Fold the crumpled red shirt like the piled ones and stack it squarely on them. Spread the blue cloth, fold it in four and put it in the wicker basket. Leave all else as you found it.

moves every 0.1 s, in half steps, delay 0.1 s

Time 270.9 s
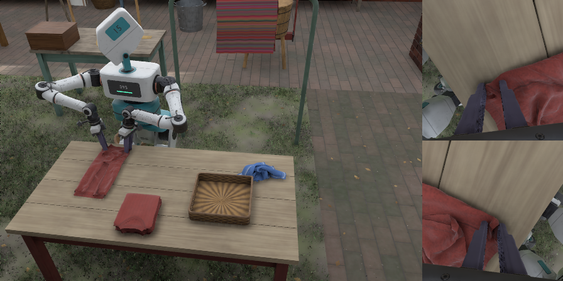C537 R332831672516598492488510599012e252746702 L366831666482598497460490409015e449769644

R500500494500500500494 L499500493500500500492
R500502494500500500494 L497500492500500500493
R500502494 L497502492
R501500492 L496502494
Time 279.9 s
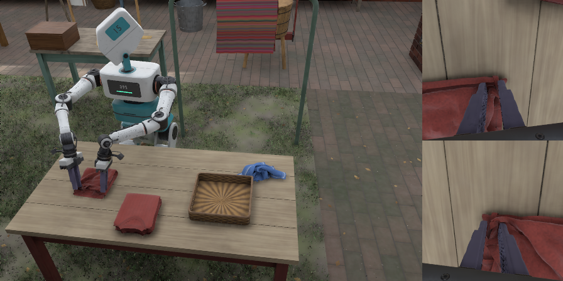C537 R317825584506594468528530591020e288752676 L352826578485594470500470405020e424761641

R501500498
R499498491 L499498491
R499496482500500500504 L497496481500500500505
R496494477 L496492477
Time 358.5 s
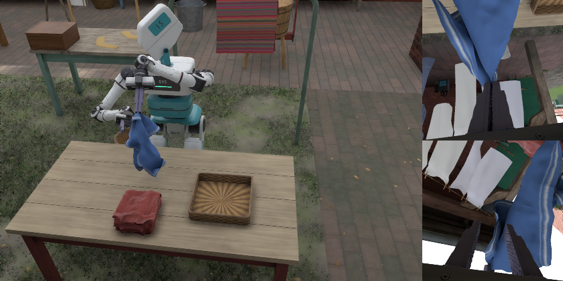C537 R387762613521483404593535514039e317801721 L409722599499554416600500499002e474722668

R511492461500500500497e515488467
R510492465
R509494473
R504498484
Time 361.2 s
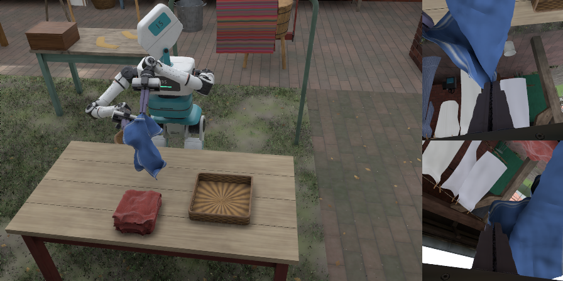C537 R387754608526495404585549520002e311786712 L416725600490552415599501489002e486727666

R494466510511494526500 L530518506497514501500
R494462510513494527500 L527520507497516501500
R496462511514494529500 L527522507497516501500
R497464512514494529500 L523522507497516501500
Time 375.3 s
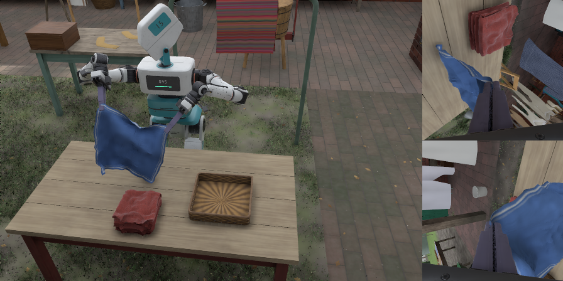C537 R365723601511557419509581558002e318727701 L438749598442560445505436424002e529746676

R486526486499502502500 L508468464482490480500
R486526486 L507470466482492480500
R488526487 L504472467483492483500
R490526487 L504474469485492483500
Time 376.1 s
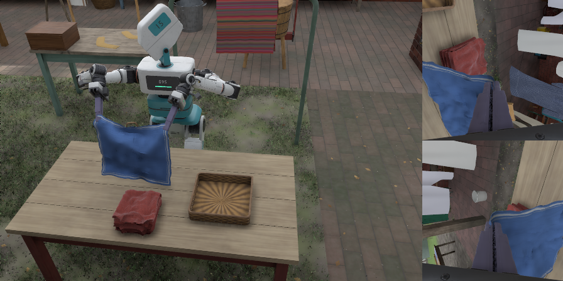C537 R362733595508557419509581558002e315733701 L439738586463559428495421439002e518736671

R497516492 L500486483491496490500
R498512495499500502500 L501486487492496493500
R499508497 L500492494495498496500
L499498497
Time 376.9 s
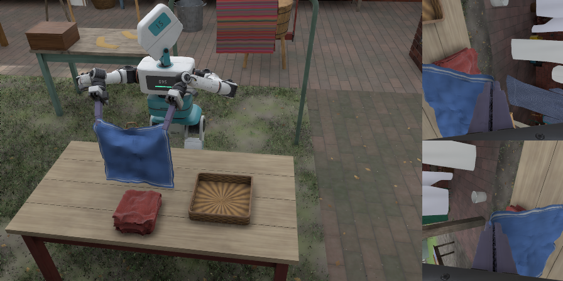C537 R361736594508557418508581558002e315734701 L439736583469557424492418443002e515734670

hold
hold
hold
hold
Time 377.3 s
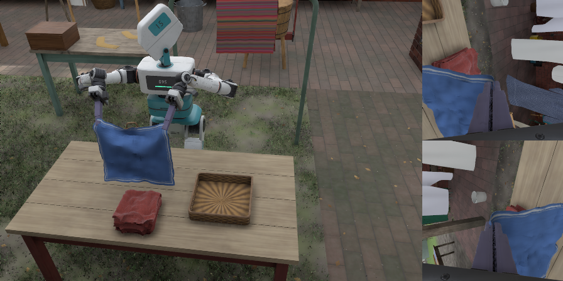C537 R361736594508557418508581558002e315734701 L439736583469557424492418443002e515734670

hold
hold
hold
hold
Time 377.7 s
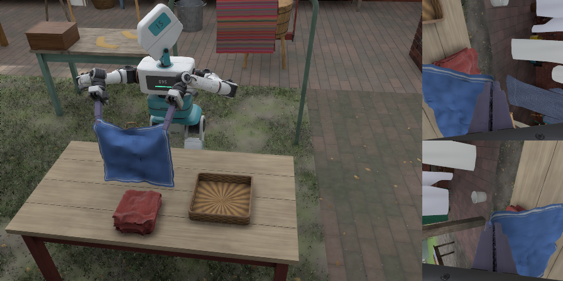C537 R361736594508557418508581558002e315734701 L439736583469557424492418443002e515734670

hold
hold
R499508493 L499508493
R497518486 L499518487503500499500
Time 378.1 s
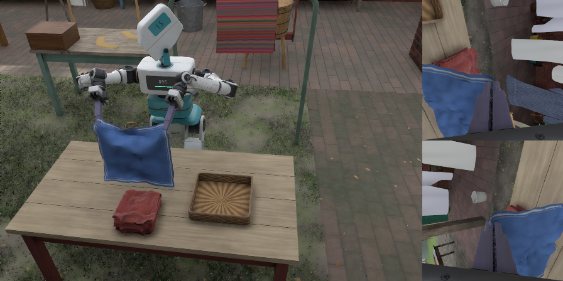C537 R361737593508557418508581558002e315735700 L439737582469557424492419442002e515734670

R498524484503500499500 L500524485
R498524488 L499524487e499504497
R499524493 L499524491500500500500e501504498
R498526495 L500526494502500501500
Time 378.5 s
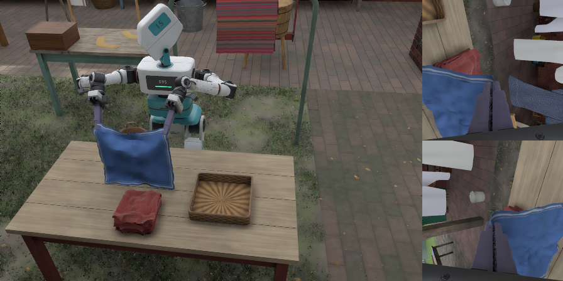C537 R360742591508558419509580559002e315737700 L439742579469558425491419442002e515735670

R498528495503500499500 L501528496
R499530497 L501530498503500499500
R501532503504500500500 L501532503504502500500
R501534509504498500500 L499534508506502500500
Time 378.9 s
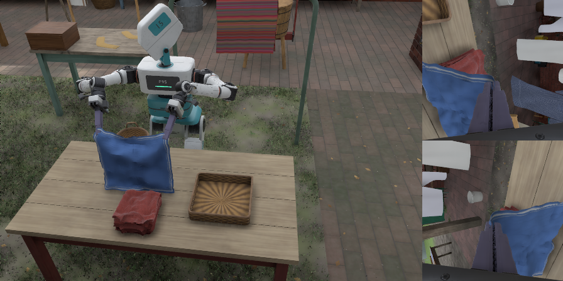C537 R360748591508560420509579560002e314740700 L439748579469560426491421440002e516738669

R501536518505498498500 L501536518506502502500
R504538527506498496500e481510516 L504538527506502500500
R506540539508498497500 L507540537506502500500
R507540546507496499500 L507542546506502500500
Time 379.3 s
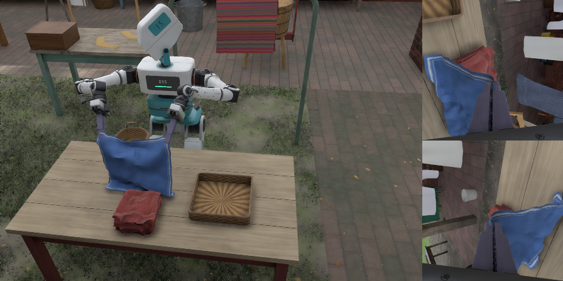C537 R361757596511563423510576564002e310743703 L440757585467563429491423436002e520742671

R507544552507498499500 L509544553508502501500
R507544559508498497500 L509544559508504501500e537514521
R509546564508498497500 L509546564508504501500e538512524
R510548566508496497500 L510548566508502501500e537510526
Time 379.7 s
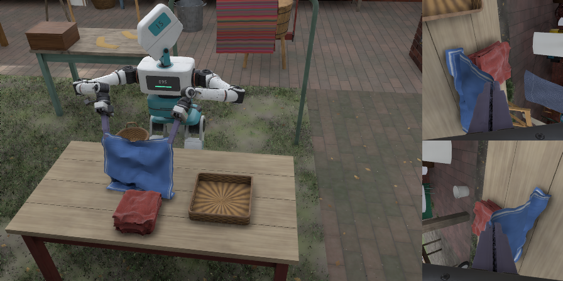C537 R363768611514566426510573568002e304747709 L442768599465566434490427432002e528746676

R508550566508496497500 L510548566508502501500e533516524
R508548566508498497500 L509548564508504501500e533516526
R510548562508498497500 L508548561508504501500
R509550558508496497500 L509548559508502501500
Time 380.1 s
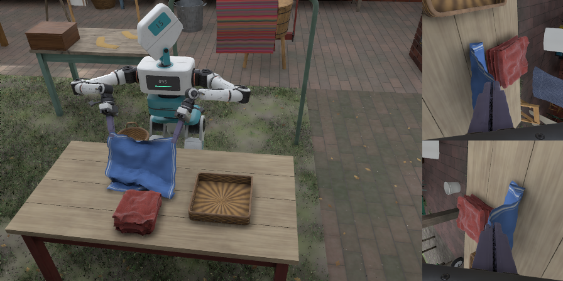C537 R365779625517569430511569571002e298751717 L444779613463569438490431429002e536750682

R507548552508496497500 L506548554509502499500
R507550552510498496500 L508550551511504500500
R508550551511498494500 L508552551512504503500
R509550549511496494500 L506552550512504503500
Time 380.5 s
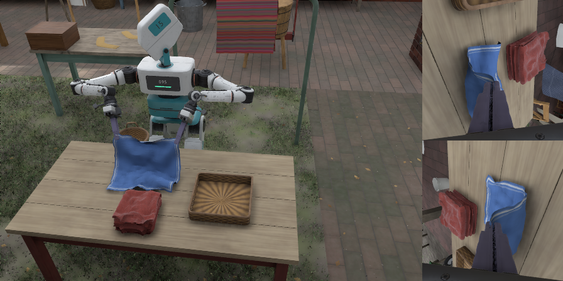C537 R367788635521573435512564576002e295755724 L446788624461573443489435424002e541753687

R506550550510496496500 L506550550512502503500
R506552550510498496500 L506550550512502503500
R509550549510498496500 L507550548510504502500
R507550546510496496500 L507550546510504502500
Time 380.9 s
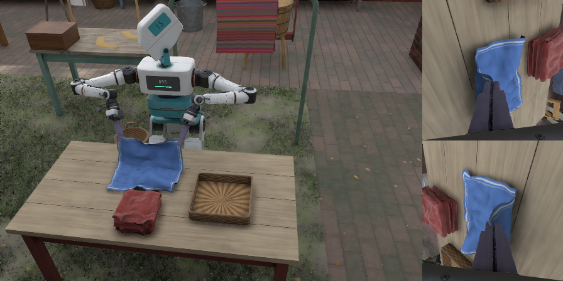C537 R368799646525577441512558580002e292758731 L447799634459576450489441420002e546756692

R506548545509496495500e489504532 L507550546510502502500
R506546545509498495500e490502530 L506548543510502502500
R506546543510498496500 L504544543510504502500
R508544540510496496500 L505542541512504503500
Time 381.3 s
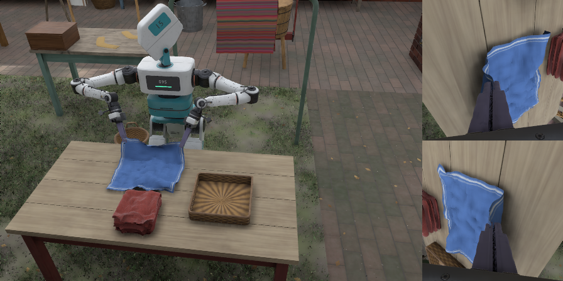C537 R370810656529579446513552584002e290759737 L449810644456579457488447416002e549759698

R507540537509496495500 L504540538510502502500
R505538536509498495500 L505538536510502502500
R506536535509498495500 L504536534510502502500
R506534533508498497500 L504534532510502502500
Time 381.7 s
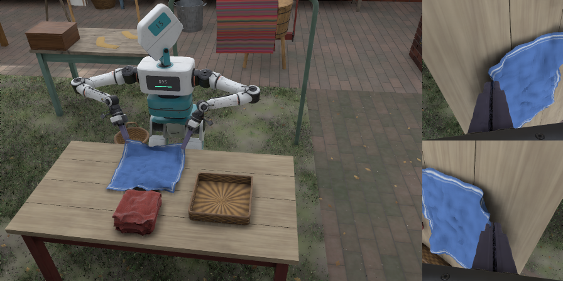C537 R371819665534582453513546588002e289760742 L450820653454581464487454412002e551760701

R505530530508498497500 L503532529508502501500
R504530527508500497500 L504530527508502501500
R505528526508500497500 L504526527508502501500
R503526525508498497500 L503526525508502501500
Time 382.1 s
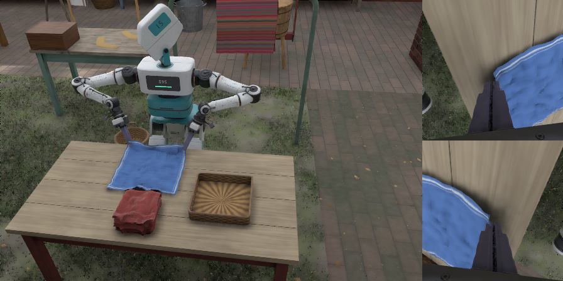C537 R372826671536583458513540590002e289761745 L451826659453583470486460410002e553761704

R504524523506498496500 L502524522508500501500
R503522519506498496500 L503520520506500502500
R502512512 L501512513504502501500
L501504503
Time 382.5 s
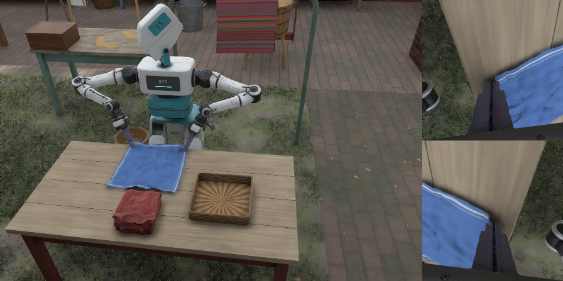C537 R373829674538584461513537592002e288762747 L451829663452583473486462408002e553762706

hold
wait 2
R500500500
R497500501504502501500 L504502501503498497500
R492500503507502503500 L510502502507498494500
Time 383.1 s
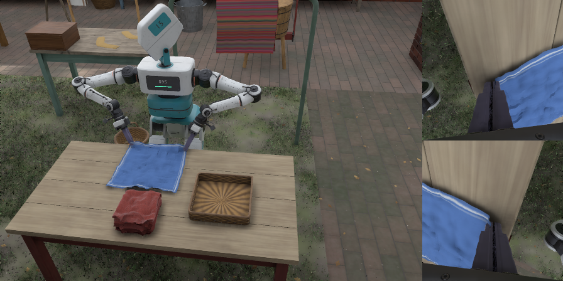C537 R373829675537585462514536592002e289762746 L451829663453584474486464408002e553762706

R491500507509502504514 L511502504509498493514
R495500513510502502500 L507502509510498496500
R500500517513500499526 L504502517512500496526
R503500520514500497500 L503500520514500497500
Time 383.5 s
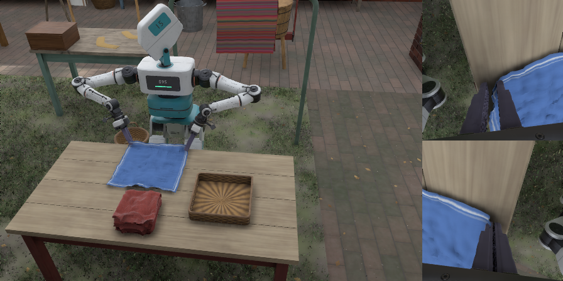C537 R372829677536587468514529595020e289761745 L453829665456587480486471405027e553761704

R503500525516500498514 L504502527516500498507
R503500529519500497500 L504498527518500499500
R504496532520500497506 L504494532520500497506
R506490535520500497500 L504490534519500497500e497488492
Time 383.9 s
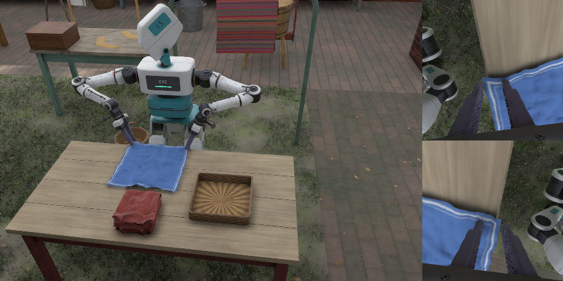C537 R373829684538590482515514598040e289761744 L454829672458590494486486402040e552761704

R504482527515500500500 L504482527514500497500
R502476512 L502474512510500497500
R503468499504500500500 L500468500505500498503
R500464494504500500500 L499466493
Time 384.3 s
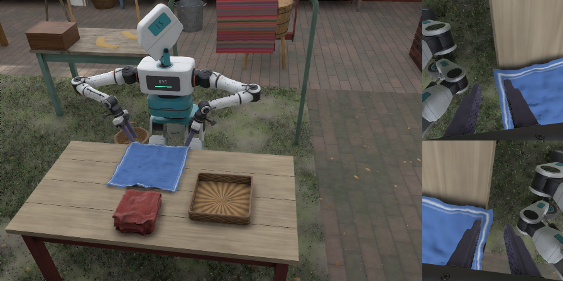C537 R373822686539591487515507599040e289760743 L454823674459591499486493401043e552758702

R497462490504500501504 L497462490503500499500
R498462488504500501500e504482480 L498460488503500497500
R498460484504500501507e505484476 L498458484503500497504
R497458480504500506500 L498458478502500494500
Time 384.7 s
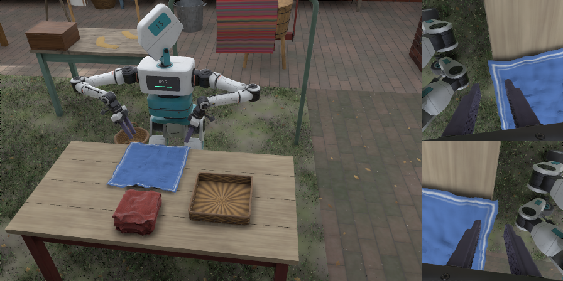C537 R372814684537592490515505599047e289757739 L454814671461592501486495401047e550756699

R495458470505500509500 L496458468501500492500
R494458457505500509500 L493458458502500490500
R491458447503500510505 L493458448502500490505
R490458438503500510500 L492458439500500489500
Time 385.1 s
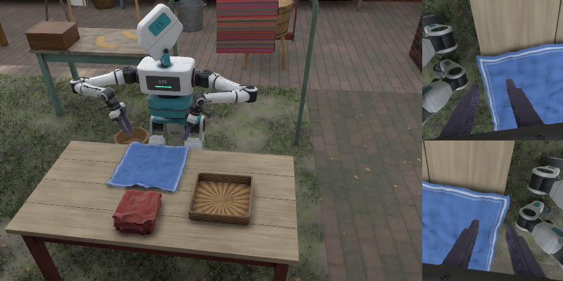C537 R371804674530595493514503599052e293754728 L453804661468595502485497401052e544754689

R490458429503500510500 L492458430500500489500
R488460422503500510500 L491460421500500489500e450476452
R487462419503500508504 L490464418501500492504e449474456
R488464418503500508500e543476440 L488464418501500492500
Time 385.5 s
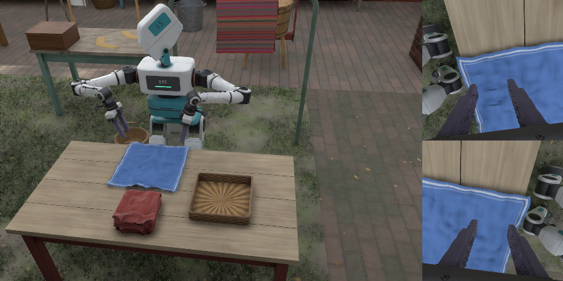C537 R368795656524597496514500599056e301751713 L450796644475597504485500401056e532749679

R488468418501502507500e542470448 L488466418499500491500
R487470419501502509500 L490470418499498493500
R489480442 L494480439498498495500
R496490473 L499490471
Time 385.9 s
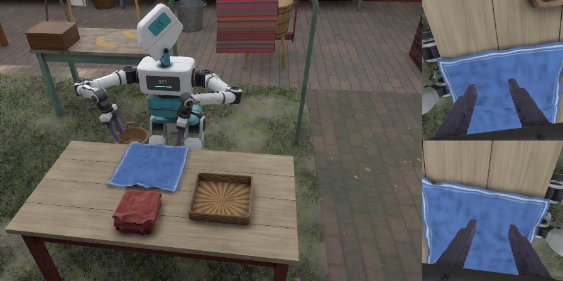C537 R366790642520598498515499599056e310745702 L448790630480598504485501401056e520744671

L500498496
R498500499
hold
hold
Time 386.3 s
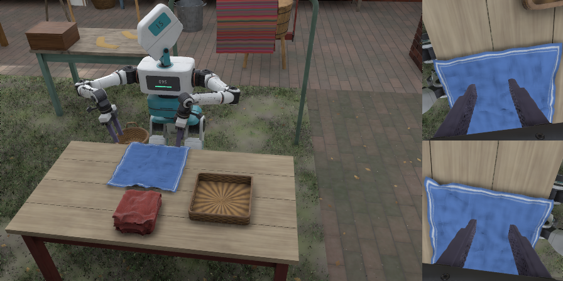C537 R366790642520598497515500599056e311745702 L448790629480598503485500401056e520744671

hold
R501500498 L501500498
hold
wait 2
B505500500
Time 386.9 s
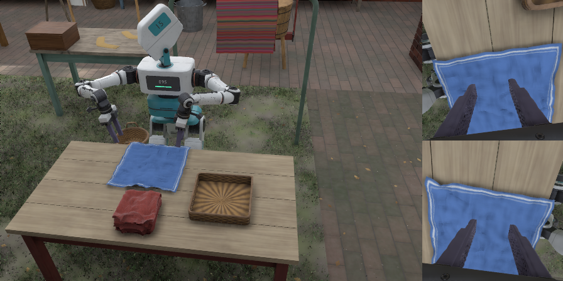C537 R366790641520598497515500599056e311745702 L448790629480598503485500401056e520744671

B517500500
B531500500
B538500500
B533500501
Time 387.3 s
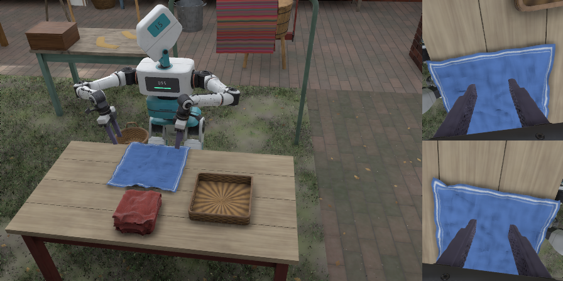C537 R364790632520598497515500599056e309745691 L447790620480598502485500401056e518744660

B518500501
hold
hold
hold
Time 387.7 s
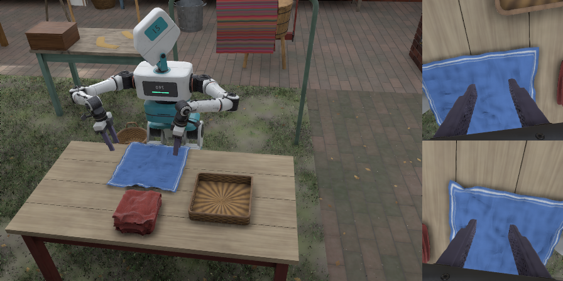C537 R364789626520598497515500599056e308745686 L446790614480598503486500401056e517744655

hold
hold
L500500500
hold
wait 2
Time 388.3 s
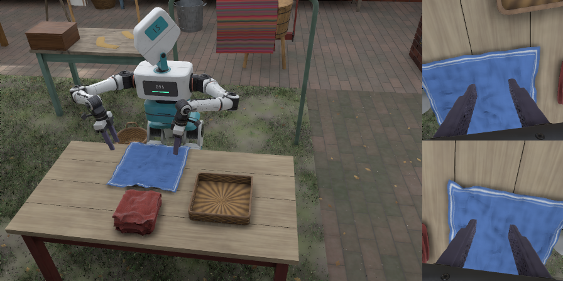C537 R363790626520598497515500599056e308745686 L446790613480598503486500401056e518744655

R499508487 L496508488501500498500
R498518473501500503500 L491518473
R495528464503500503500 L490528461501500496500
R495532459502500505497 L489534457501500496497
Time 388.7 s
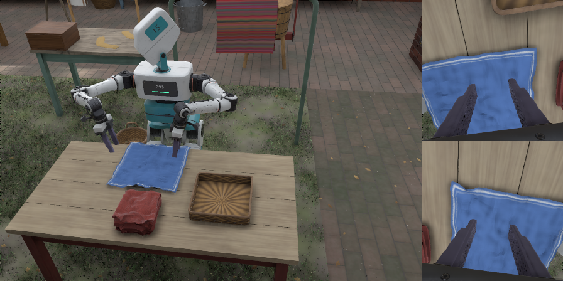C537 R363794619518598499515499599056e312746683 L445794607482598504486501401056e513745653

R496538455500500504497 L486538454500500496500
R495542453500500504500 L485540451500500496500
R493546452502500505500 L485544451500500494500
R495548453502500505500 L486548454500500494500
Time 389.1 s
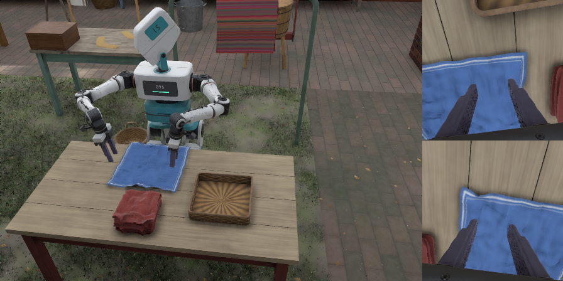C537 R362802610515599500515497599053e320749677 L442802598486599505485503401053e502748649

R496550455500500504500 L486550454498500495500
R495550459500500504497 L487552456
R495550464500500504500 L490550461500500496500
R496548466500500504500 L490548466500500496497
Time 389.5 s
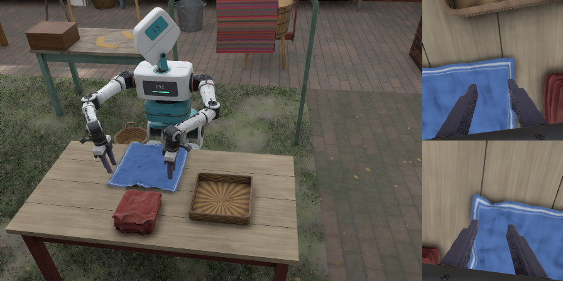C537 R361814602512599502514496599050e329753671 L439814589489599506485504401053e489752646

R497542471 L490542472
R498534478499500502500 L494534478499500497500
R498520488499500502500 L496520488
R500506496
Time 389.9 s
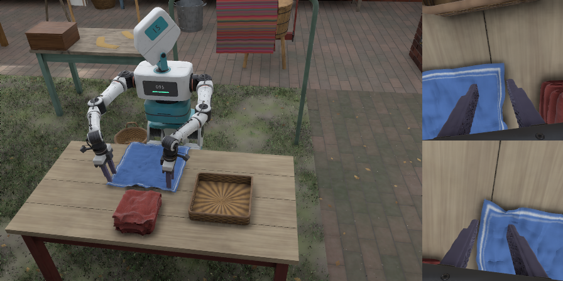C537 R360821597511599503514496599050e337755668 L437821584491599506485504401050e480755646

hold
hold
hold
hold
hold
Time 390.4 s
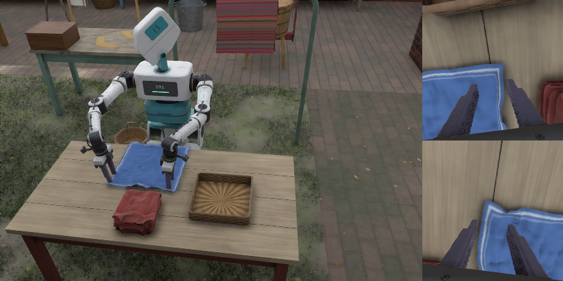C537 R360821597511599502514496599050e337755668 L437821584491599505485504401050e480755646

hold
hold
L500498500
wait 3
R500508500 L500510500
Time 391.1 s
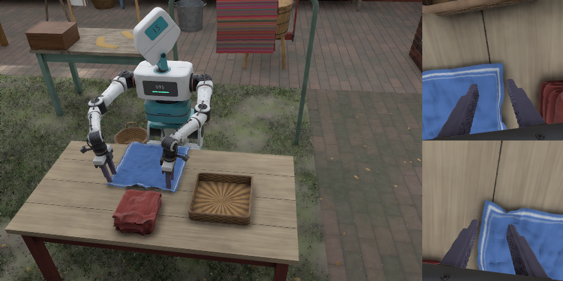C537 R360821597511599502514496599050e337755668 L437821584491599505485504401050e480755646

R498518499501500503497 L499520497501500498497
R496526499 L499526497
R496530499501500503500 L499530497499500497500
R495530496501500503500 L500532496500500496500
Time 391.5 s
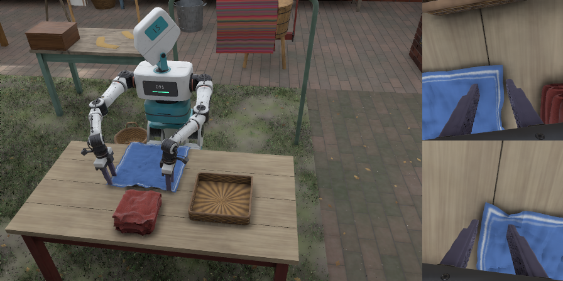C537 R360826597509600503515495599047e338758668 L437826583492600505486504401047e478757646

R497530497500500504500 L497530497
R497528497 L499526497501500498500
R496520499501500503500 L501522498501500498500
R498510499
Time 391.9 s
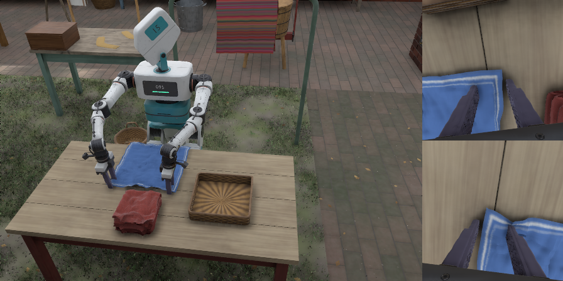C537 R359832596507600504515495599047e342760667 L437832583494600506486505401047e472759647

L498504499
hold
R501504498500500500493 L498506499500500500494
hold
hold
